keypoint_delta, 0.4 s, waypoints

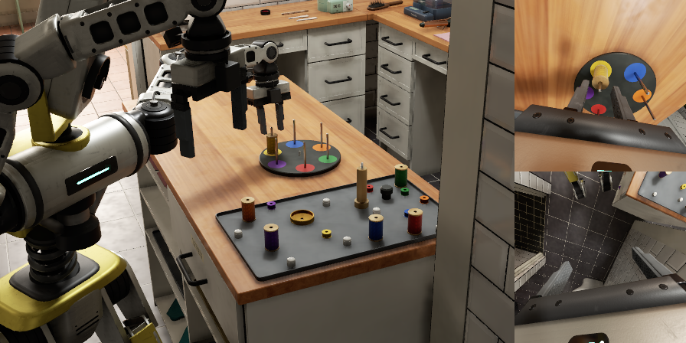R -84 416 1002, 0 100 0, 60 0 80, 110. L 2 761 1859, 6 99 -12, 89 0 46, 41. Base. Camera 848, -2 43 90, 100 5 0

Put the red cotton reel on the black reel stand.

R500500500 L544464436499500500499500499 B500500500
